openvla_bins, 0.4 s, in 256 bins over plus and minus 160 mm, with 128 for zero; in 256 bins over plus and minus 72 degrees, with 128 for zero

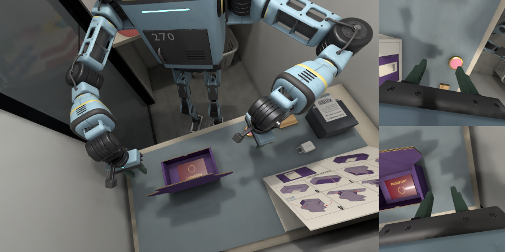R -195 178 675, 26 57 78, -95 30 9, 40. L 244 42 663, 19 37 91, -28 -87 41, 66. Base. Camera 798, -19 -38 -91

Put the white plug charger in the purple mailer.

128 128 128 128 128 128 92 197 106 122 127 128 127 146 128 128 128
